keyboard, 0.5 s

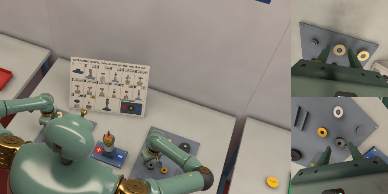R 142 1581 805, 0 100 0, -89 0 -46, 56. L -385 1617 1015, 0 100 -1, 31 1 95, 56. Base. Camera 1641, 6 79 60, 100 -7 0

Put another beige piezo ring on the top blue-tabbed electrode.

L> x24
